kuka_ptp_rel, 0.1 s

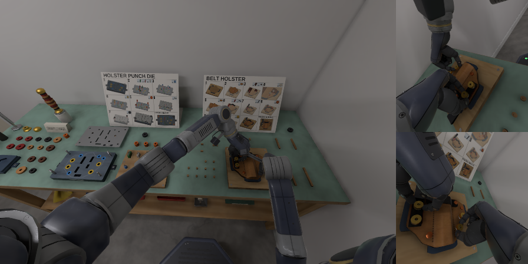R joints 71 6 -74 115 -15 -87 34, 433 -259 46, 0 0 -100, 85 -53 -1, 6, tips 15 32 124, 16 63 125, 6 43 73, -10 40 65, -21 39 59. L joints -18 61 -40 37 70 -81 -77, 489 -156 51, 0 0 -100, 42 91 0, 7, tips 15 -32 124, 16 -63 125, 6 -44 73, -10 -40 65, -21 -39 58. Torso joints 601. Base. Head 3 48. Camera 113 1 640, 67 4 -74, 5 -100 0

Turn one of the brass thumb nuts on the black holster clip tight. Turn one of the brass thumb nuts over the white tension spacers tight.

R: PTP_REL {A1 3.76, A2 -1.30, A3 1.72, A4 0.40, A5 7.54, A6 2.33, A7 -12.96}
R: GRIP(12.9)
R: SET_index({index_x -0.1, index_y 1.2, index_z -0.5})
L: PTP_REL {A1 1.96, A2 -3.29, A3 -0.61, A4 6.85, A5 -4.33, A6 3.47, A7 10.78}
L: GRIP(7.2)
